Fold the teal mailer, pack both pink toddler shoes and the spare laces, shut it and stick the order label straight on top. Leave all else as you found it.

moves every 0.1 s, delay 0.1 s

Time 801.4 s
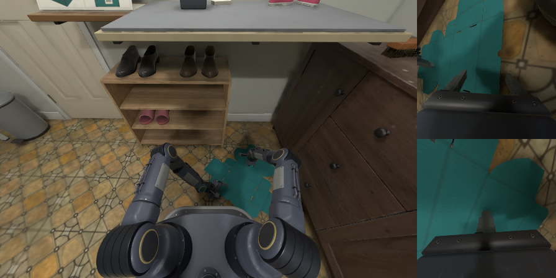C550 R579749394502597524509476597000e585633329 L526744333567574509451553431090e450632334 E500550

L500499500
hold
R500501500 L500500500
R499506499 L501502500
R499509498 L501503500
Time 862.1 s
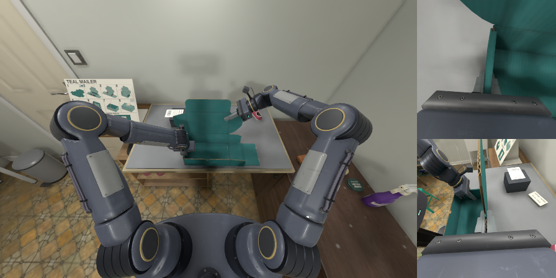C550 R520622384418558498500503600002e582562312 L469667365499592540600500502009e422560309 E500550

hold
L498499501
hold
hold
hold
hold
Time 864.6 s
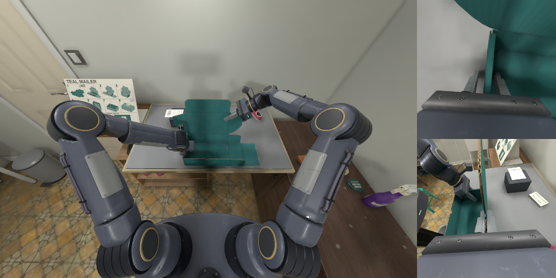C550 R520622384418558498499503600002e582562312 L468666366499591542600500502036e422559308 E500550

hold
L499500499
L499492499500500500500
L499485499
L500488499
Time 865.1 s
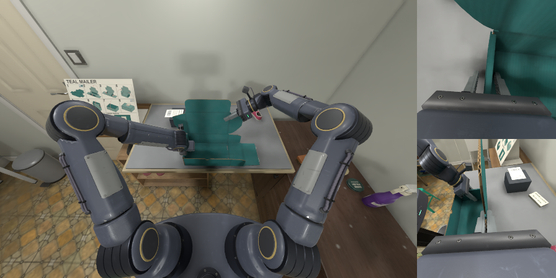C550 R520622384418558498499503600002e582562312 L468666365499591542600500502036e422558307 E500550

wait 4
L499500499
hold
hold
hold
L499500499500500500497
L499500499500500500496
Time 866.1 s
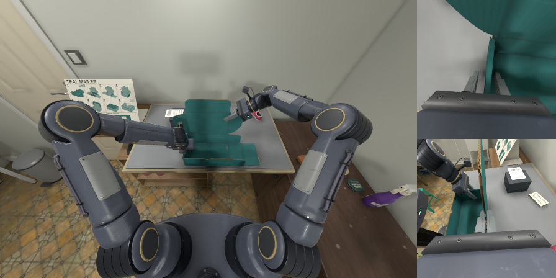C550 R520622384418558498500503600002e582562312 L468662366499591542600500502036e421557305 E500550

hold
L500499499500500500497
hold
L500499500501500500497
hold
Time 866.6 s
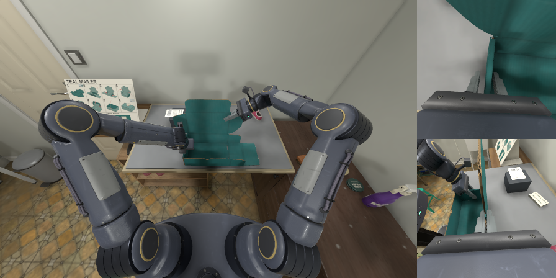C550 R520622384418558498500503600002e582562312 L468662365499591542600500502029e421557305 E500550

L500500499500500500497
hold
L500500499500500500497
hold
L499499499500500500497
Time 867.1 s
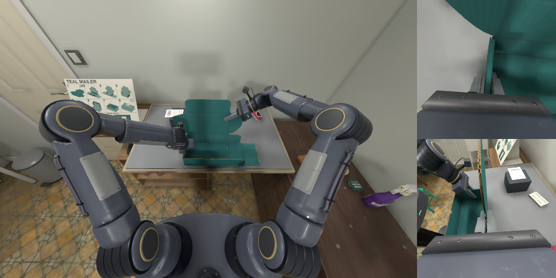C550 R520622384418558498500503600002e582562312 L468662366499590543600500502019e422557305 E500550

hold
L499500499500500500497
hold
L499500499500500500497
hold
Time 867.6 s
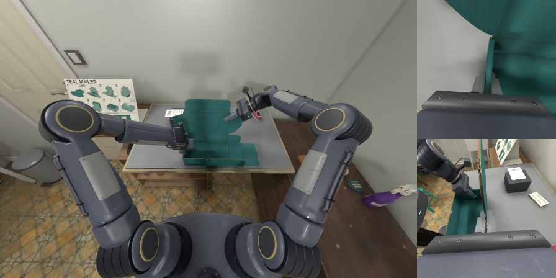C550 R520622384418558498499503600002e582562312 L468662366499591542600500502014e421557305 E500550

L499500499500499500497
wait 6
L498501499
L498504499
L498506499
L498509499
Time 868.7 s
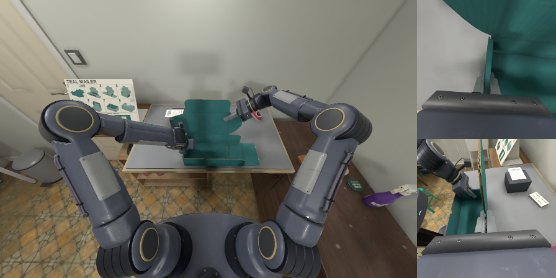C550 R520622384418558498499503600002e582562312 L468662366500591543600500502009e421557306 E500550

L498512499
L498514499
L498515499
L498514499
L498514499
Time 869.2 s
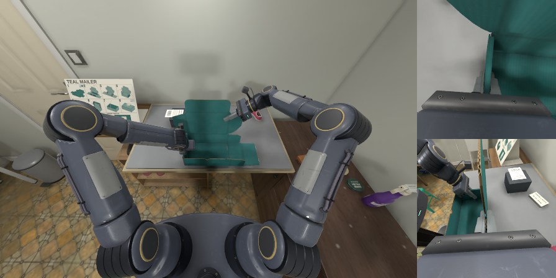C550 R520622384418558498499503600002e582562313 L468665366500590543600500501010e422558307 E500550

L498514499
L498513499
L498512499
hold
hold
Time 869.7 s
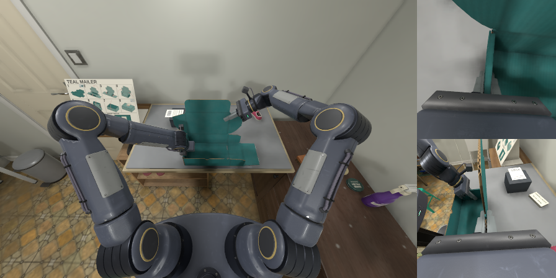C550 R520622384418558498499503600002e582563313 L468667366500591542600500501010e422559309 E500550

R500499500500500500500
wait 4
L498510500500499500496
L498510500500499500508
hold
R500499499500500500538 L498509500501499500490
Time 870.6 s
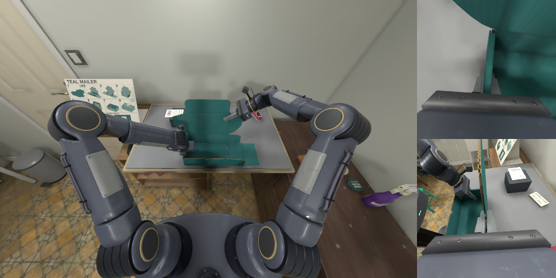C550 R520622384418558498500503600002e582563313 L468667366500591542600500501009e422559309 E500550

L498503500
R500500501500501500540 L498498500
R500502510501503499540 L498497500
R499504520501506499535
R499505530500511500500
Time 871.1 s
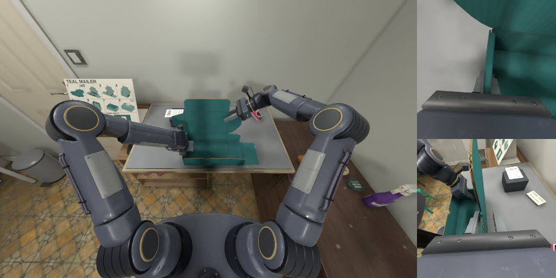C550 R520623387419559501503503600036e582563313 L468666366499591543600500502009e422559308 E500550

R503503532500513501500 L500499499500500500500
R516494514
R528484491501503500500
R534479481
R535479481500500500469 L500499499
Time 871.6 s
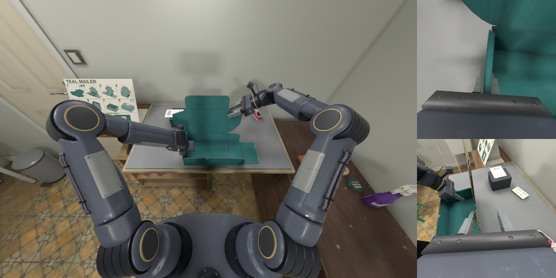C550 R528620394419558512517503599050e583564313 L468666365499591542600500502009e422559307 E500550

R542483488498501500500 L500500502
R546487494495504500464 L500500505
R541493496488509501500 L500500506500499500500
R530499495481515501500 L500500505
R518505494475521502500 L499502502501499501500
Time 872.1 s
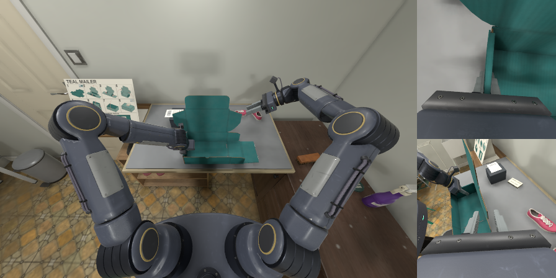C550 R549613390420559513526515595026e590561306 L468666368499591542600500503009e422559308 E500550

R510510493470526502491 L499503500501500502500
R506512492466529503500
R504513493465529503500
R504514492464530503500
R503513492465529502500
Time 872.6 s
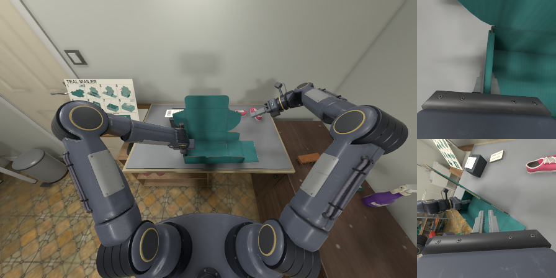C550 R555619387425565515563562547009e588558304 L468667368498591542600501503009e423560309 E500550

R504513492465530502500
R504514493465530503503
R504513493465529503503e489501508
R504514493464530503491e488502510
R504513493465530503500
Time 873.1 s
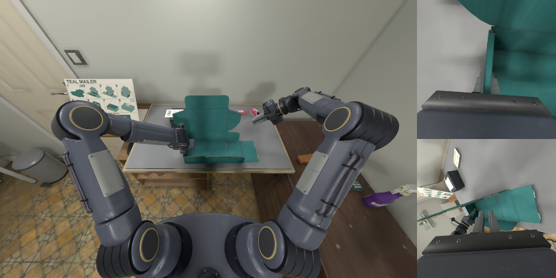C550 R557627383430570510563568463009e583556305 L468667368498591542600501503009e423560309 E500550

R504514492465530503500
R504513492465530503500
R504514492464530502500
R504513492464530503500
R501516494468527503500
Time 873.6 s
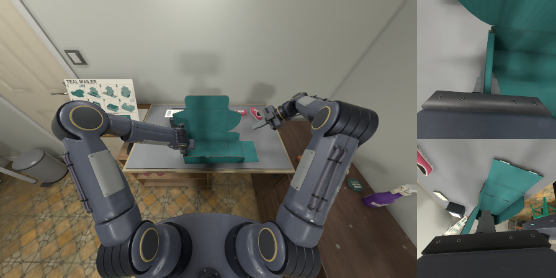C550 R559634380430572503527530408000e579558310 L468667368498591541600501503009e423560309 E500550

R491529499480516501500
R481540508494505500500
R479539521499501501500
R482530530500500503500
R478526528501500503500
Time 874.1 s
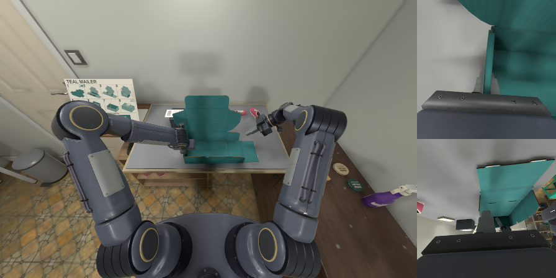C550 R553651385428570498502499400000e576568319 L468667368498591542600501503009e423560309 E500550

R473523520501500503500
R471519510
R471519499500500501500
R483509488 L499502500
R496501476501501500500
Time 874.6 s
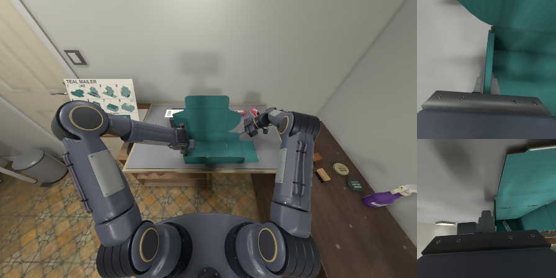C550 R540663391426567498502500400000e572580327 L468667368498591542600501503009e423560309 E500550

R496498467501505500500e501472484
R487499464500510500500
R474498470499518498500
R466498481499525496500
R461499495497529493500
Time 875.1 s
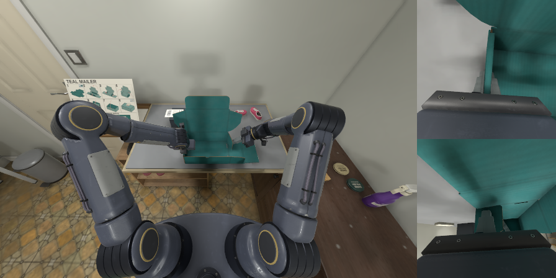C550 R534662377427568511485501401000e571564318 L468667368499591542600501502009e423560309 E500550

R462500506496528492500
R471500514497522494500
R482500516498514496500
R491500510
R501499500500499500500
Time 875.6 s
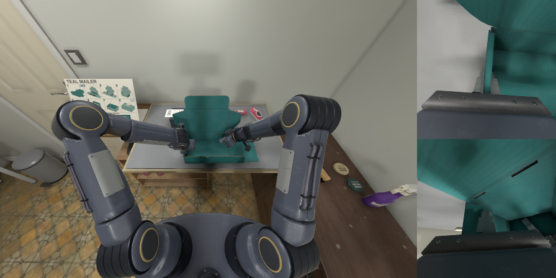C550 R517662381446576536444500417000e559555313 L468667368498591542600501503009e423560309 E500550

R518495488501487502500
R532492479502476503500
R539489479502472504500
R541487482502472504500
R542486486501473504500
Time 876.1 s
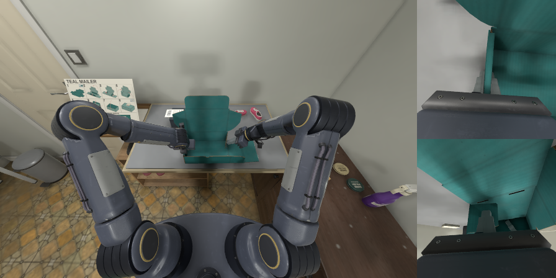C550 R530659374434573518474501403000e567556312 L468667368498591542600501503009e423560309 E500550

R539486489500476503500
R524492493499486501500
R508497497
R500499499500499500500
hold
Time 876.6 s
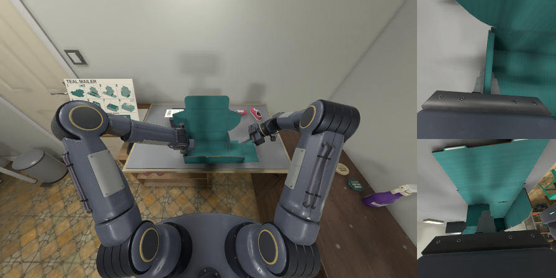C550 R543655371429571499501500400000e574560314 L468667368498591542600501503009e423560309 E500550

R503499494
R514495475 L499503500
R524491455500499500500 L499504500
R522494446500498501500e512480473
R513501446500498502500e509485477
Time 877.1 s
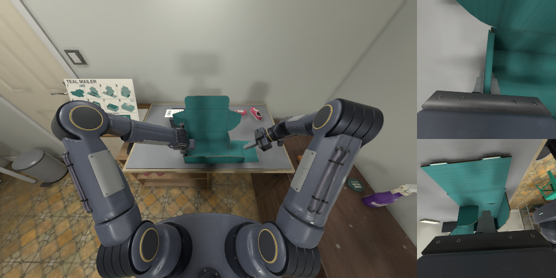C550 R550652358429571499502500400000e577555308 L468667368498591542600501503009e423560310 E500550

R494513456500499503500
R478521466500500503500
R471522482499500502500 L499504500501499501500
R474518497499500501500
R485510511
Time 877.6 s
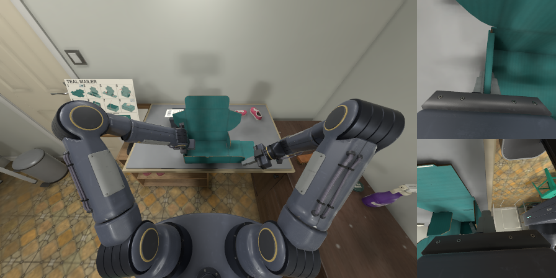C550 R543661341426567498503500400000e580553303 L468667369498591542600501503009e423560310 E500550

R495502521500499500500
R494499530500497500500
R487499534500494500500
R475499529501489498500 L499504500
R465499519502485495500
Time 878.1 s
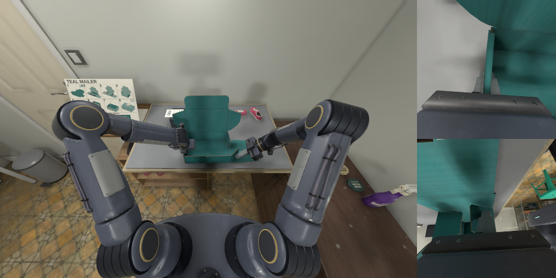C550 R537663354426567492510500401000e576559312 L468667368498591541600501504009e423560310 E500550

R460499502502483493500
R462499489502484492500
R470500482502487494500
R482500482502492496500
R493500489
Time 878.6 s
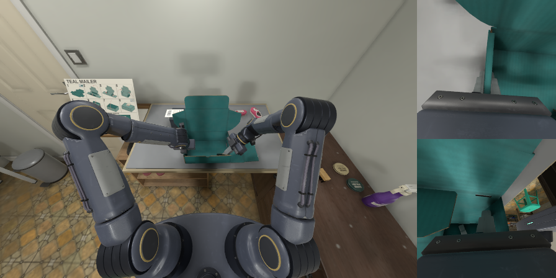C550 R519663352439576476537500407000e561559316 L468667368498591541600501504009e423560310 E500550

R502498498500500500500
R518495512499503503500
R535491523498508504500
R544488523498515505500
R546485517499519504500
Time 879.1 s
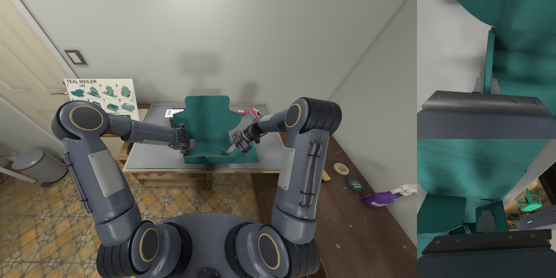C550 R528660357436574479531500405000e564559316 L468667368498591542600501503009e423560309 E500550

R549484511500520503500
R548486508500517503500e520495488
R550488507500510502500
R550491507500503501500
R552493505
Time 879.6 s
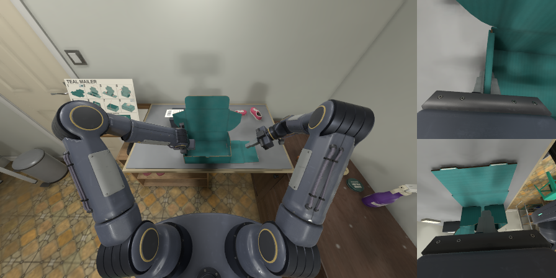C550 R554653364429570498503500400000e577558311 L468667368498591542600501503009e423560310 E500550

R550496503500500501500
R541499501
R529501500
R515500500
hold
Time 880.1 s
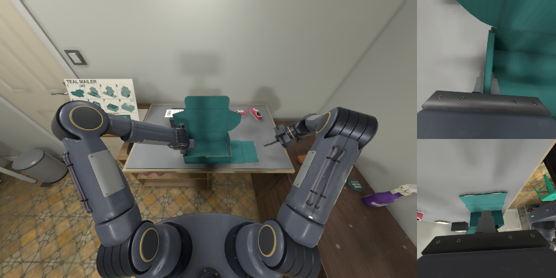C550 R576652366428569498503500400000e586564312 L468667368498591541600501503009e423560310 E500550

hold
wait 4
R499499500
hold
hold
R499500499
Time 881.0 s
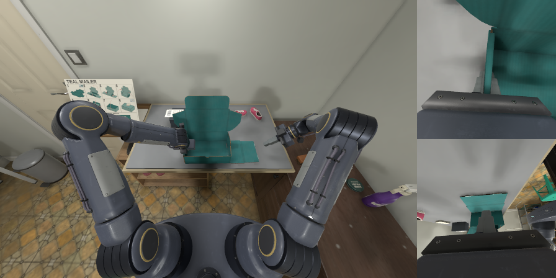C550 R576652366428569498503500400000e586565312 L468667368498591541600501503009e423560310 E500550

R500504498500500502500 L498502500501499497500
R501507498500500504500 L497500500502499492500
R501505498 L497498500502499490500
L498498500501500489500
R499499499 L498498500501501489500
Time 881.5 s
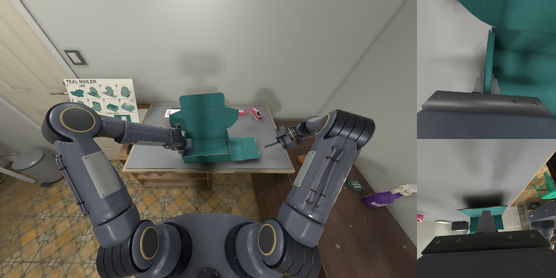C550 R576654365426567498503500400000e588567313 L467666368508590542599490504009e419560307 E500550

R497499499 L498497499501500489500
R486499499
R474500499 L499499499500500497500
R467500498
R469500498 L500500499500500500500
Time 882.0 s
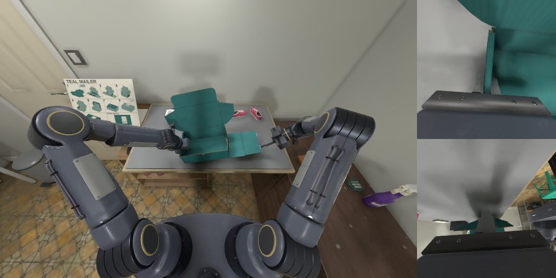C550 R569654365426567498503500400000e586565312 L467666368519588543597478503009e413561304 E500550

R477500499500500502500 L501500498500500505500
R487500499500500504500 L501500499500500510500
R492501499500500505500 L502500499500500513500
R490498499500500504500 L502500499500500513500
R481487498500500502500 L501500499501500511500
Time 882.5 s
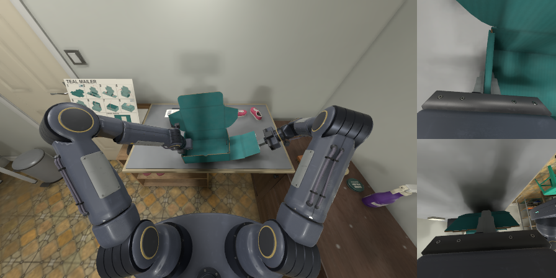C550 R559655365422563498503500400000e583564313 L468666368505590542600492503009e418560307 E500550

R471476498500499501500 L500501499501500508500
R462480498500496500500
R458491498500491498500 L499501499500500502500
R457499499501485497500
R462502499503480496512e473506516
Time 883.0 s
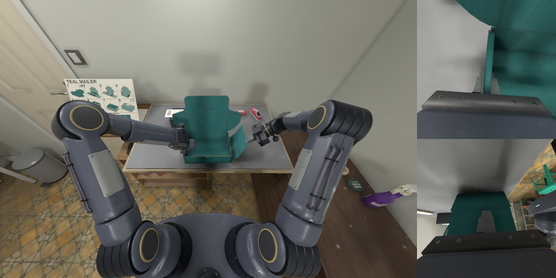C550 R542647364423563490513500401000e577559311 L468667368498591542600501503009e423560309 E500550

R473495497509475494500e475501509
R486486496518474493525e485489495
R490481495531479496500
R488482494540484500521
R489488495541483499500
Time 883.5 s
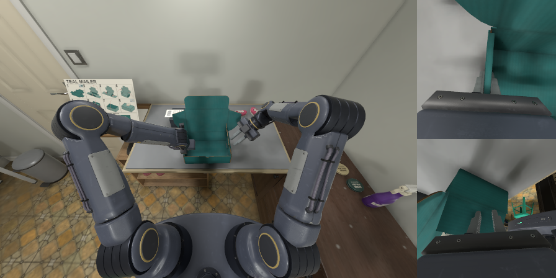C550 R531643363436575486552529420031e569554309 L468667368498591542600501503009e423560309 E500550

R491494499539478495521
R494502503534473491500
R496508506530470486525
R498513507526471483500
R499515506523477481500
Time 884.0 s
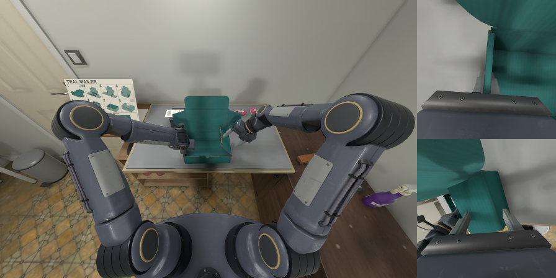C550 R527643364447584511582554483080e572545297 L468667368498591542600501503009e423560309 E500550

R501521506519486478500
R503524506514495475500
R503526506512503472500e443496504
R502526506513508470496e423500502
R501526510512508479500e431508507
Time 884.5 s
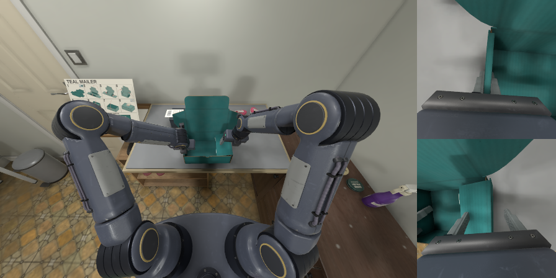C550 R528654368485594532599513508080e556543298 L468667368498591541600501503009e423560310 E500550

R500527515509504492460
R503521511505502498460
R503508504502501499460
R502501500501501499460
R502500499500500500460
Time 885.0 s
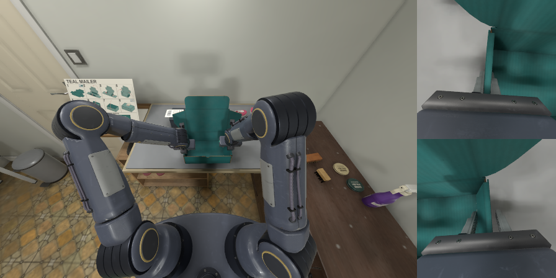C550 R527664373499591542600500504040e537547302 L468667368498591541600501503009e424560309 E500550

R501500499500500500500
hold
hold
hold
R498501499
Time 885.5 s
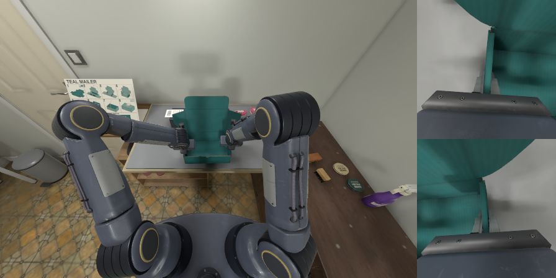C550 R528663373498591542600501503009e538547302 L468667368498591541600501503009e423560310 E500550

hold
R498499499
hold
R498497499
R498496499
hold
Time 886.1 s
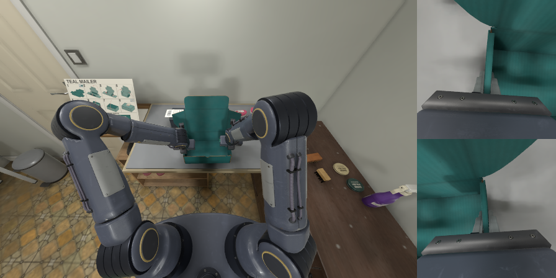C550 R528663373499590543600499503008e537547301 L468667368498591542600501503009e423560309 E500550

hold
hold
R499505498500500501508
R499511498
R499514498
R499519498
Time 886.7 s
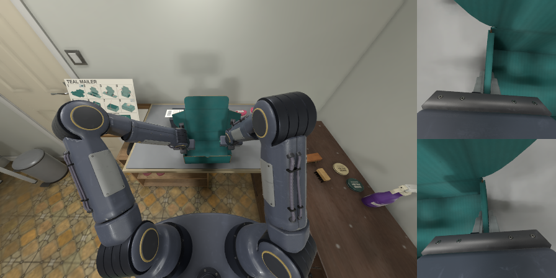C550 R528664373499590543600500504009e537547302 L468667368498591541600501503009e424560310 E500550

R499519499499501500508
R499517498
R499515499
hold
R499514500
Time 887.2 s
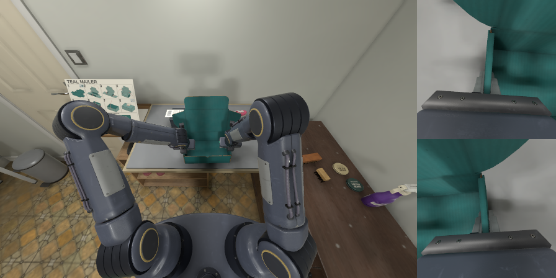C550 R528667373499591541600500503009e536550305 L468667369498591541600501503009e424560311 E500550

hold
hold
R499514500503500500490 L501500500502500501517
hold
hold
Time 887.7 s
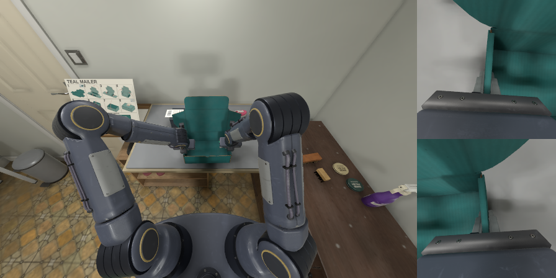C550 R528667373499591540600500503009e536550305 L468667369498591541600501503009e424560310 E500550

hold
L500501500501500501500
hold
R499513500 L500499500501500500504
R499509500 L500491499
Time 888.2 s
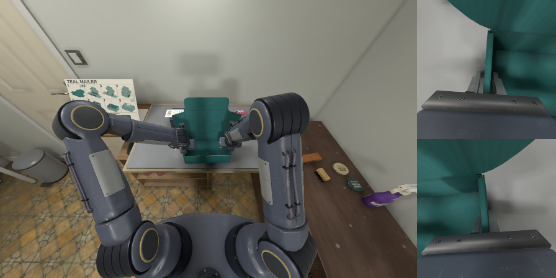C550 R528667373499591540600499503009e536550305 L468667369497591542600502503026e424560310 E500550

R499505500 L500481498500499500496
R499501500 L499469496498498501500
R499498500 L499463494494498502500
R499497500 L500460493486499505500
L501464492480499508474
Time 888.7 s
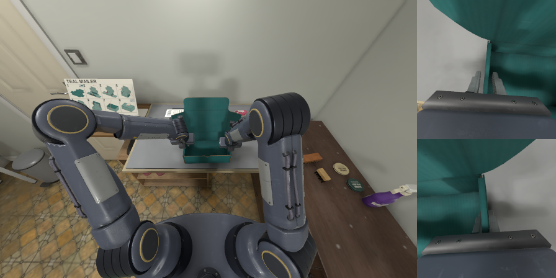C550 R528666373499591542600500503009e536549304 L467653366494593535600504505026e422554303 E500550

L504480493483499509500
L505495495489499510500
L503502496492499511500
L503502497493499510500
L501504498
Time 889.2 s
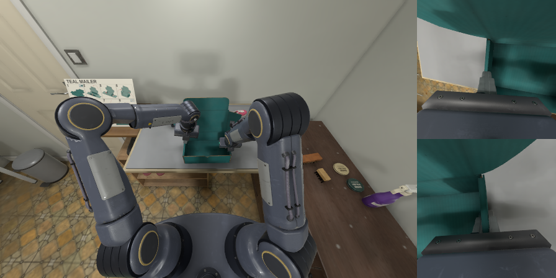C550 R528666373499590543600500503009e535549303 L469646364477597511597523504000e429556308 E500550

L499506499499499502500
R500500499500500500500 L499505499
hold
hold
hold
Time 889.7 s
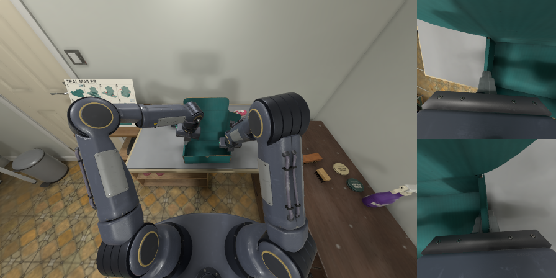C550 R528667373499591542600500503009e536549303 L469648364474596509596526504000e431558311 E500550

hold
hold
R501500499
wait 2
L500502499
L499505499
L499506499
L499507499
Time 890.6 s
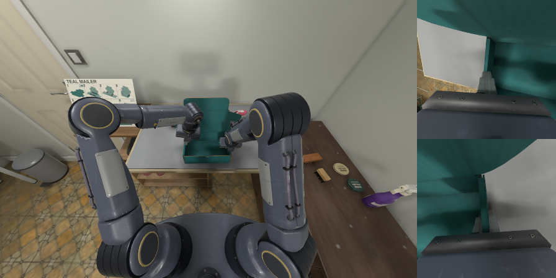C550 R528667372499591542600500503009e536549303 L469649364474596509597526504000e431559311 E500550

L498509498
L497511498
hold
L497511498
hold
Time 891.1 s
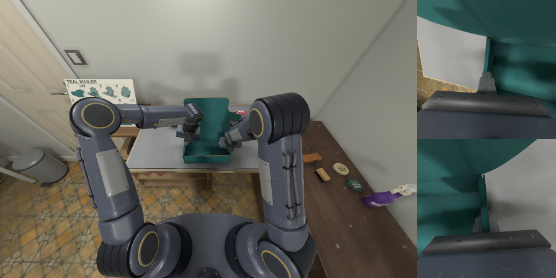C550 R528667373499592540600500503009e536549304 L469650365474596510596526505000e431559312 E500550

hold
hold
L496514498
L496518497
hold
hold
